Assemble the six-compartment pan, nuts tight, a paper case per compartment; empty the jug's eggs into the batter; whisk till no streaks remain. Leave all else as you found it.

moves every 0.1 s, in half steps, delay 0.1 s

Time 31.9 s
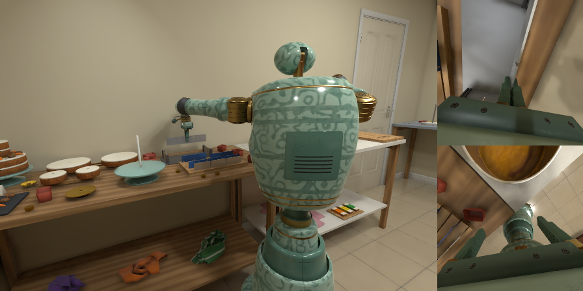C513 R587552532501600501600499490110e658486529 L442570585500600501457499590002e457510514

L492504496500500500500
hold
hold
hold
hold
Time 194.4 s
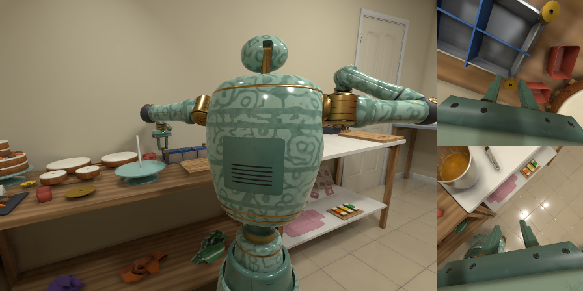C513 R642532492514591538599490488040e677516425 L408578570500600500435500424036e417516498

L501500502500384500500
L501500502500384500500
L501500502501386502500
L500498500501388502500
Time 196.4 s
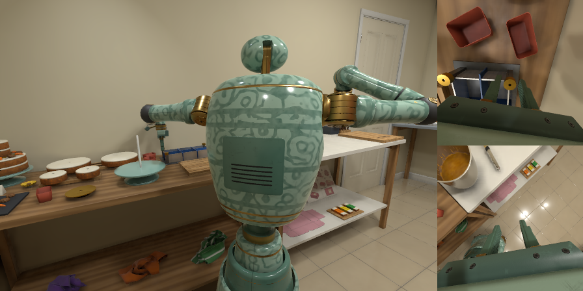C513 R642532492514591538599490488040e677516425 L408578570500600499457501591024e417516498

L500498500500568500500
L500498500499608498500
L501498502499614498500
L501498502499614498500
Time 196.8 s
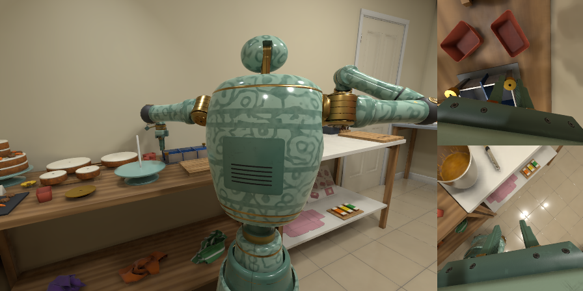C513 R642532492514591538599490488040e677516425 L408578570500600500522500598023e417517498

L501498502499614498500
L501498502499616498500
L501498502499616498500
L501498502499614498500
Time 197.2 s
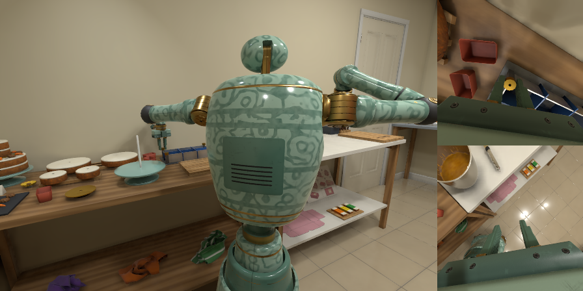C513 R642532492514591538599490488040e677516425 L408578570500600500589500546023e417517499

L502498499499612498500
L502498499499614498500
L502498499499614498500
L502498499499616498500
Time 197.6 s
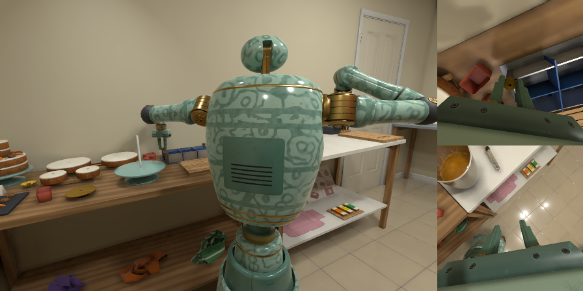C513 R642532492514591538599490488040e677516425 L408578570500600500593500463023e417517499

L502498499499614498500
L502498499499614498500e498494501
L502498499499614498500
L502498499499614498500
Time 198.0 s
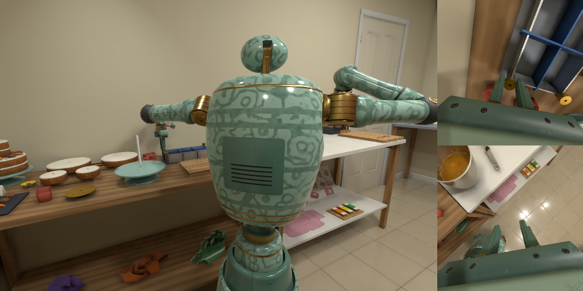C513 R642532492514591538599490488040e677516425 L408578570500600500531500405023e417516498

L501498497499614498500
L499498498497614499500
L499498498497616499500
L499498498497614499500
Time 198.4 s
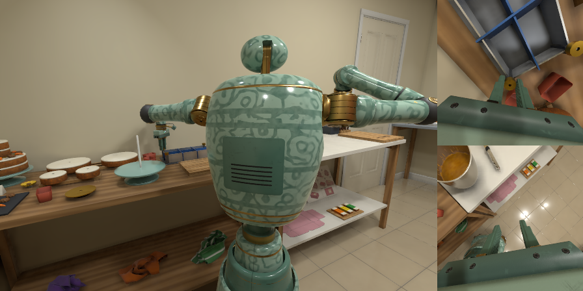C513 R642532492514591538599490488040e677516425 L408578570500600500448500415023e417516498

L499498498499606498500
L500498500500566500500
L500498500500524500500
hold
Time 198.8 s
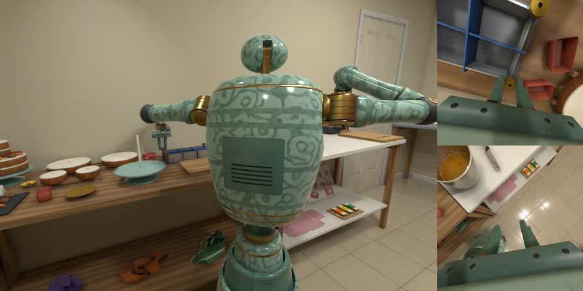C513 R642532492514591538599490488040e677516425 L408578570500600500413500451023e417516498

hold
L502498499500452500512
L503498501501404502500
L503498501501386502500
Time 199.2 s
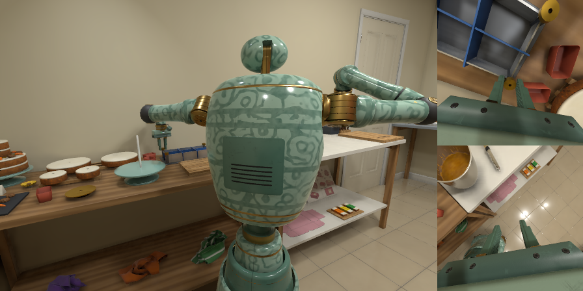C513 R642532492514591538599490488040e677516425 L408578570500600500435500424035e417517498

L501498502500386500500
L498498501500386500500
L500500500501386502500
L500500500501388502500
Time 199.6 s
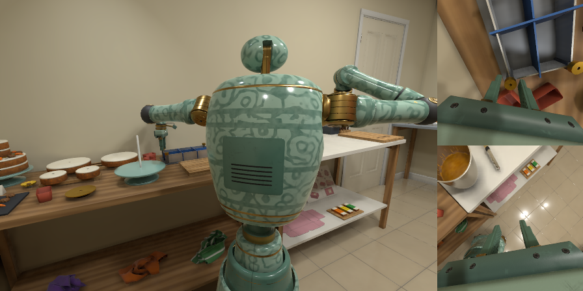C513 R642532492514591538599490488040e677516425 L408578570500600500516500401035e417517498

L498500501501386502500
L498500501501384502500
L498498501501386502500
L500498500500388500500
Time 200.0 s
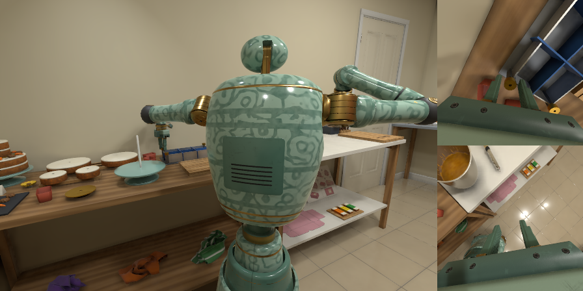C513 R642532492514591538599490488040e677516425 L408578570500600500586500449035e417517499

L500500500500386500500
L497500499501386502500
L497498499501386502500
L497498497501386502500
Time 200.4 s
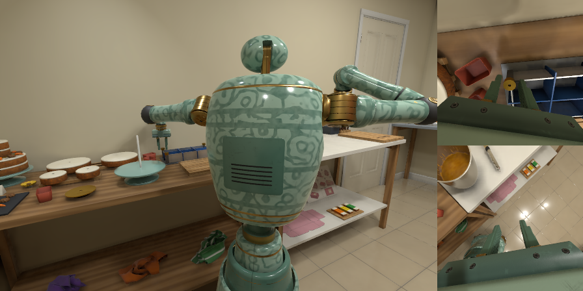C513 R642532492514591538599490488040e677516425 L408578570500600500595500532035e417517499

L497500497501386502500
L499500498501388502500
L499498498502386499500
L499498498502386499500
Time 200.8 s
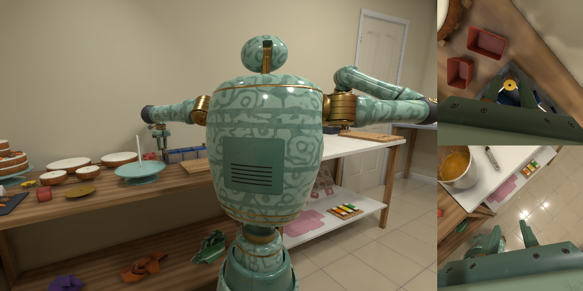C513 R642532492514591538599490488040e677516425 L408578570500600500538500593035e417517499

L499500496501384502500
L501500497501386502500
L501498497501402502464
L502498499500482500500
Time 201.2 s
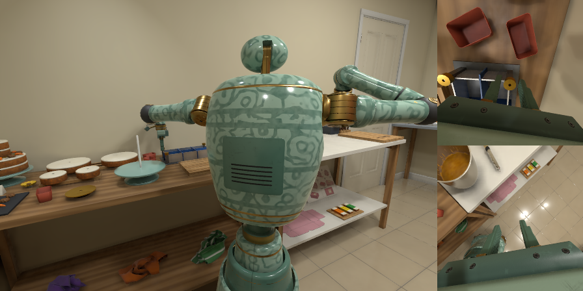C513 R642532492514591538599490488040e677516425 L408578570500600500457500590024e417516498

L500500500499568498500
L500500500499608498500
L500500500499616498500
L501498502499616498500
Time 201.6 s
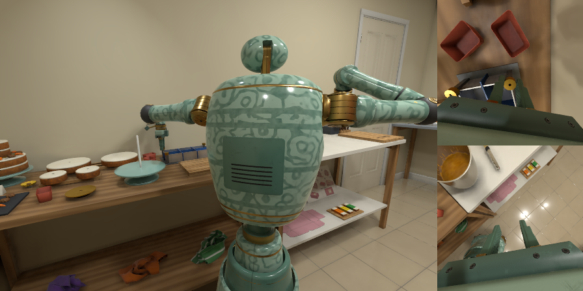C513 R642532492514591538599490488040e677516425 L407578570500600500522500598024e417517498

L501498502499616498500e499496504
L501498502499614498500
L500498500497614499500
L502498499500612500500
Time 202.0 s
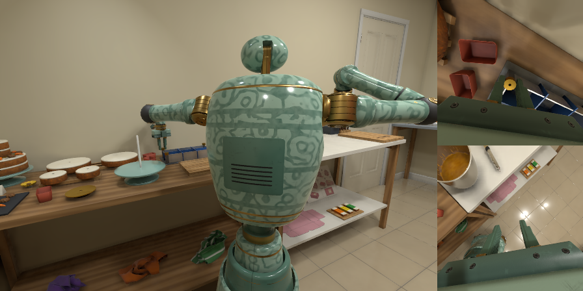C513 R642532492514591538599490488040e677516425 L408578570500600500589500546024e417516499

L502498499500612500500
L502498499499614498500
L502498499499616498500
L502498499499614498500
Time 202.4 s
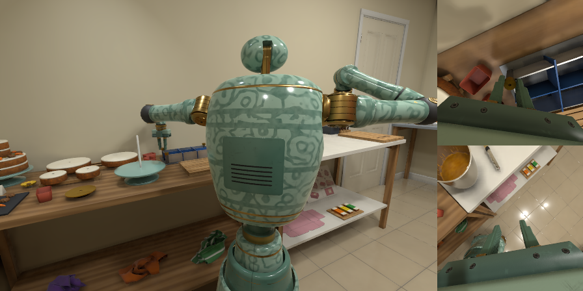C513 R642532492514591538599490488040e677516425 L408578570500600500588500452023e417517499

L502498499499612498500
L501498497499614498500
L501498497499614498500
L499498498499614498500
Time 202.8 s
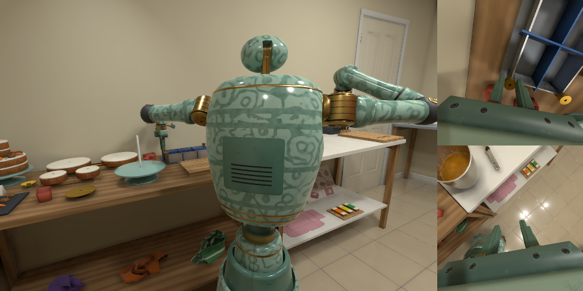C513 R642532492514591538599490488040e677516425 L408578570500600500531500405023e417516498

L499498498497614499500
L499498498497614499500
L499498498499614498500
L499498498499614498500
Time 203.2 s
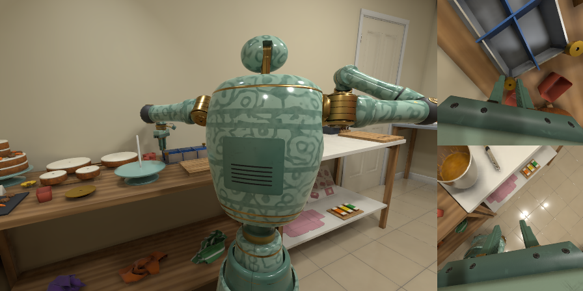C513 R642532492514591538599490488040e677516425 L408578570500600500448500415023e417516498

L499498498500606500500
L499498498500566500500
L500498500500524500500
hold
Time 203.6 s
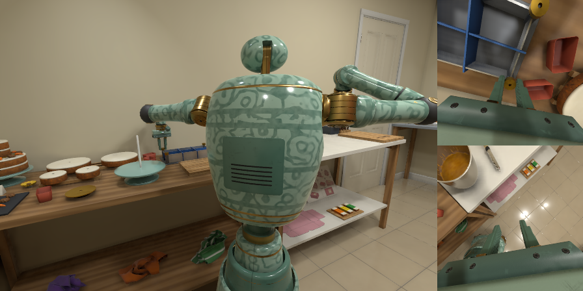C513 R642532492514591538599490488040e677516425 L408578569500600500413500451023e417516498

hold
L500498500500452500512
L503498501500402500500
L503498501501386502500
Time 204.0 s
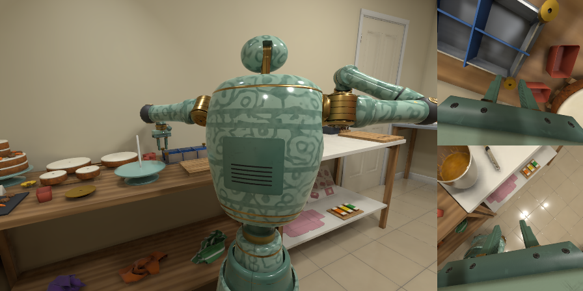C513 R642532492514591538599490488040e677516425 L408578570500600500435500424035e417517498

L500500500501388502500
L498500501501388502500
L498500501500386500500
L501498502500386500500
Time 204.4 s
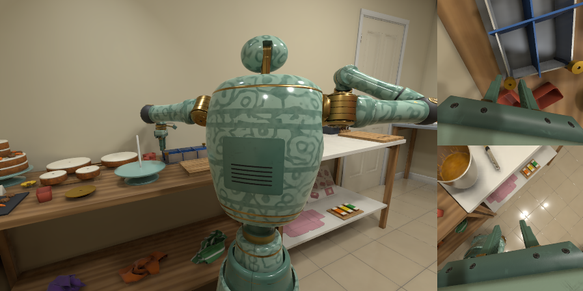C513 R642532492514591538599490488040e677516425 L408578570500600500516500401035e417517498

L501498502501386502500
L498500501501386502500
L497500499501386502500
L500500500500386500500
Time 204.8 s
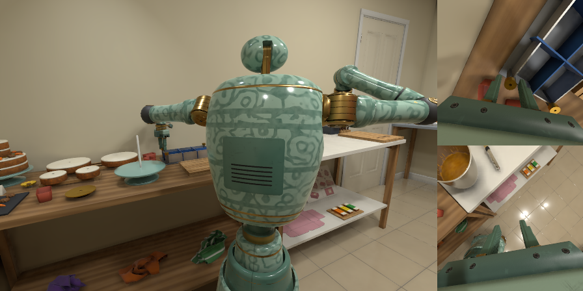C513 R642532492514591538599490488040e677516425 L408578570500600500585500448035e417517499

L500498500500386500500
L497498499501384502500
L497500497501386502500
L497500497501386502500
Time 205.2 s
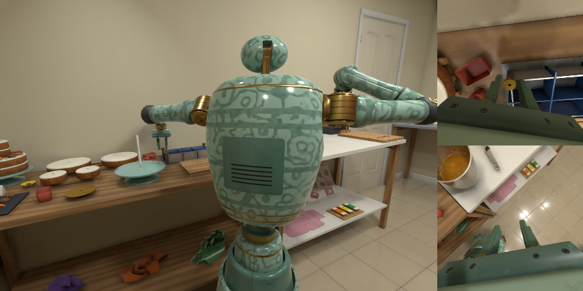C513 R642532492514591538599490488040e677516425 L408578570500600500595500532035e417517499

L497500499500388500500
L499498498500386500500
L499498498501384502500
L499498498501386502500
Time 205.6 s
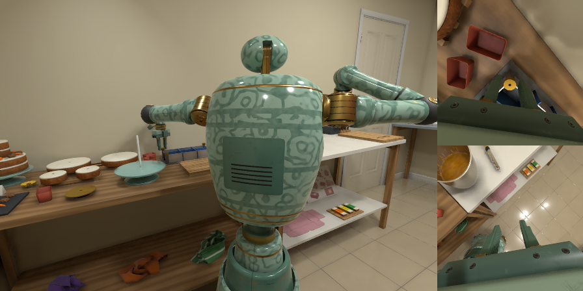C513 R642532492514591538599490488040e677516425 L407578570500600499537500593035e417517499

L501500497501386502500
L501500496501388502500
L499500498501404502464
L500498500500482500500
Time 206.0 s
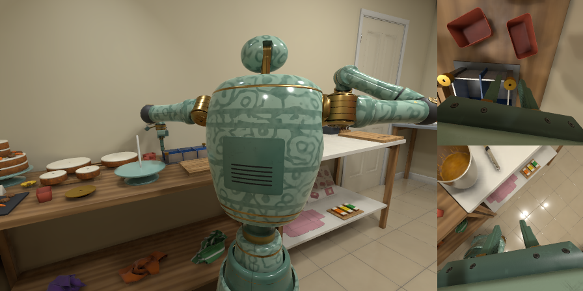C513 R642532492514591538599490488040e677516425 L407578570500600499458501591024e417517498

L500498500501568497500
L501498502501608497500
L501498502500614500500
L501498502499614498500e499494504
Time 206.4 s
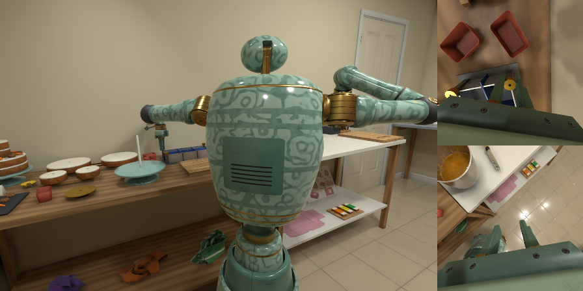C513 R642532492514591538599490488040e677516425 L407578570500600500521500598023e417517498

L502498499499616498500
L502498499499614498500
L502498499498614501500
L502498499498614501500
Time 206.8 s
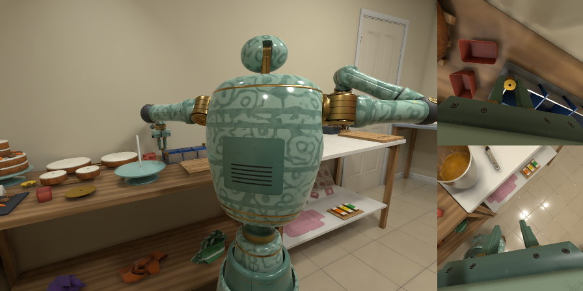C513 R642532492514591538599490488040e677516425 L408578570500600500588500547023e417516499

L502498499499616498500
L502498499499614498500
L501498497500612500500
L501498497500616500500
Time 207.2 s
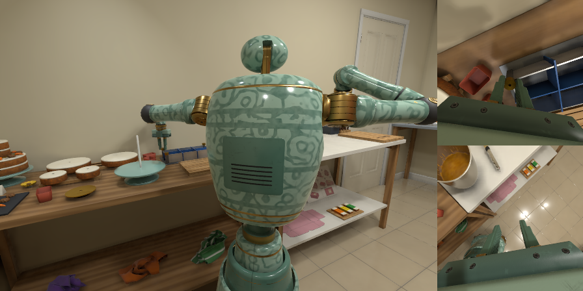C513 R642532492514591538599490488040e677516425 L408578570500600500593500463022e417516499

L501498497499616498500
L501498497499614498500
L499498498499614498500
L499498498497614499500
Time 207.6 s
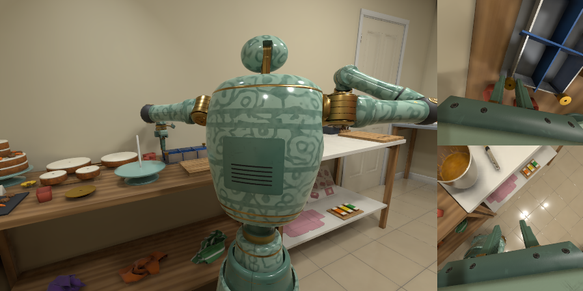C513 R642532492514591538599490488040e677516425 L408578570500600500531500405022e417516498

L499498498497614499500
L499498498499614498500
L497498499499614498500
L497498499499614498500
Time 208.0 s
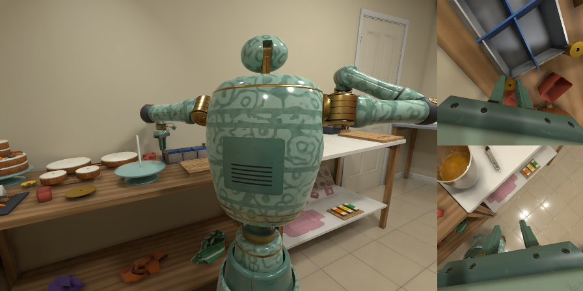C513 R642532492514591538599490488040e677516425 L408578570500600500448500415022e417516498

L497498499499606498500
L497498499500566500500
L500498500500522500500
hold
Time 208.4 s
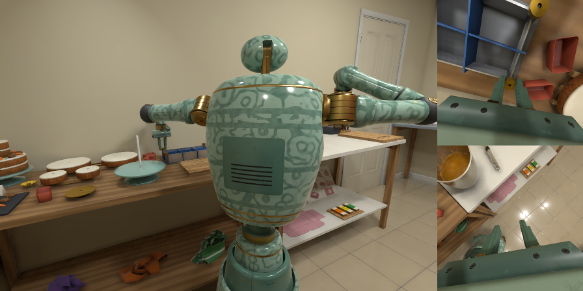C513 R642532492514591538599490488040e677516425 L408578569500600500413500451022e417516498

L500498500500500500500
hold
L500498500500492500514
L500498500500452500500
L501498502500408500500
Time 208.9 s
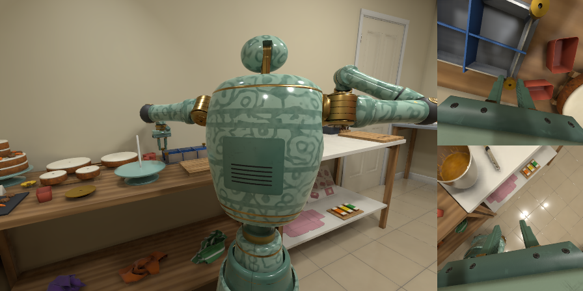C513 R642532492514591538599490488040e677516425 L408578570500600500421500438036e417516498

L501498502501390502500
L501500502501386502500
L500500500500386500500
L500500500500386500500
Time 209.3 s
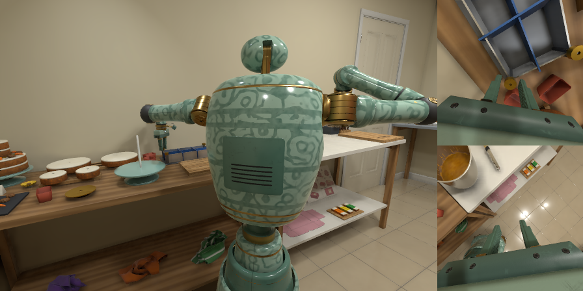C513 R642532492514591538599490488040e677516425 L408578570500600500494500400036e417516498

L501498502501386502500
L499498503501386502500
L498498501500386500500
L500500500500386500500
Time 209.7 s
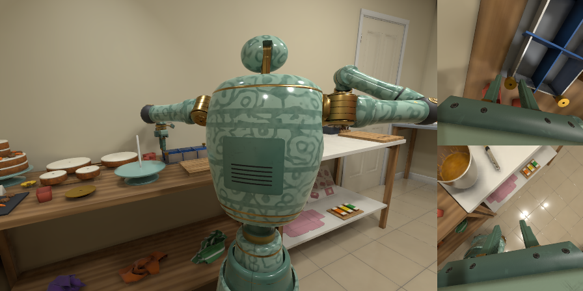C513 R642532492514591538599490488040e677516425 L408578570500600500579500439036e417517499

L500500500501384502500
L497500499501386502500
L497498499500386500500
L497498499500386500500
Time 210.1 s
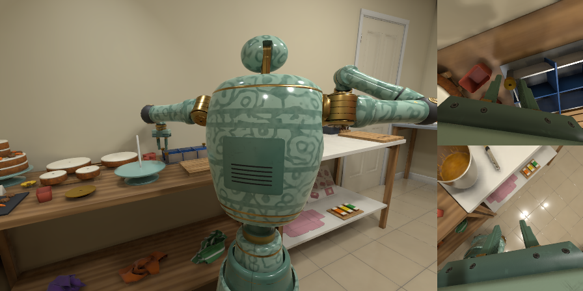C513 R642532492514591538599490488040e677516425 L408578570500600500598500521036e417517499

L497500499501386502500
L499500496501386502500
L499498496501386502500
L499498498500386500500
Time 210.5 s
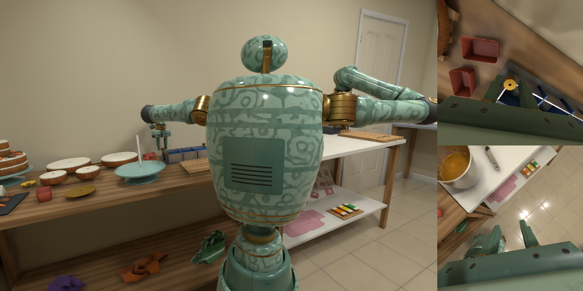C513 R642532492514591538599490488040e677516425 L407578570500600500556500583036e417517499

L499500498500386500500
L499500498501386502500
L501500496501386502500
L501498497501402502464
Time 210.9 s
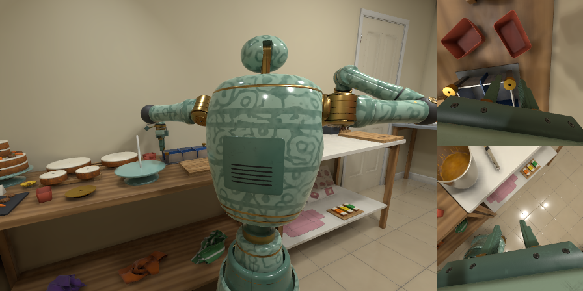C513 R642532492514591538599490488040e677516425 L407578570500600499473501596036e417517498

L500498500500480500500
L500498500500566500500
L501498502499606498500
L501498502499612498500
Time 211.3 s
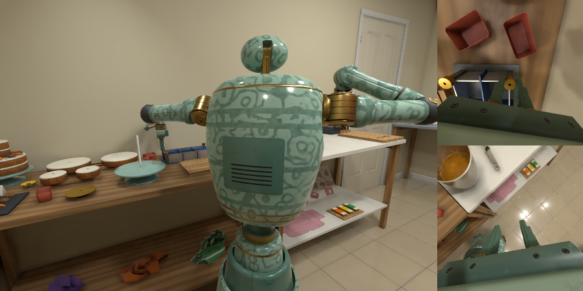C513 R642532492514591538599490488040e677516425 L407578570500600499499501600022e417517498

L501498502499612498500
L501498502499612498500
L501498502499612498500
L500498500499612498500e498494501
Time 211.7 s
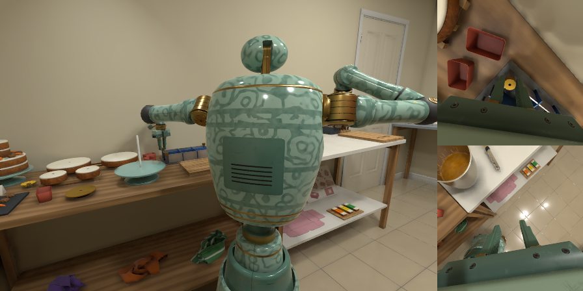C513 R642532492514591538599490488040e677516425 L408578570500600500575500566022e417517499

L500498500499610498500
L502498499499610498500
L502498499499612498500
L502498499499612498500
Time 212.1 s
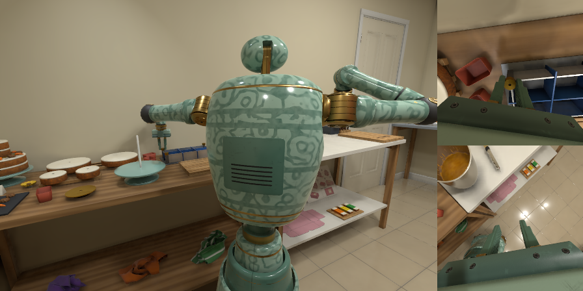C513 R642532492514591538599490488040e677516425 L408578570500600500599500488022e417516498

L502498499499612498500
L501498497497614499500
L499498498497616499500
L499498498499614498500
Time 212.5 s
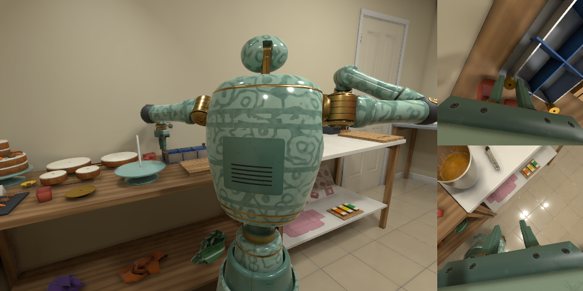C513 R642532492514591538599490488040e677516425 L408578570500600500557499418024e417517499

L499500498500614500500
L499500498500612500500
L499500498499614498500
L499500498499606498500
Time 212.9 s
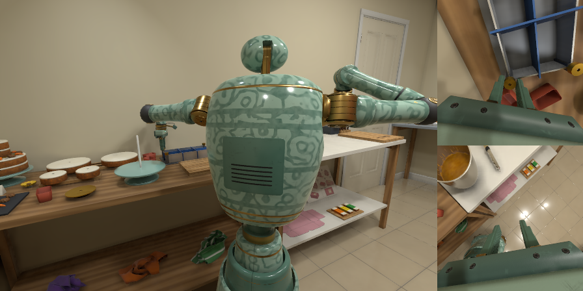C513 R642532492514591538599490488040e677516425 L408578570500600500476500403024e417516498

L499498498499566498500
L500498500500524500500
L500498500500506500500
hold
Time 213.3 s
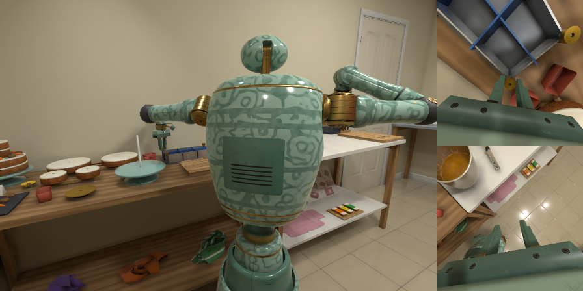C513 R642532492514591538599490488040e677516425 L408578570500600500450500414023e417516498

L500498500500506500500
L500498500500532500500
L500498500500552500500
L500500500500538500500
L502500499500516500500
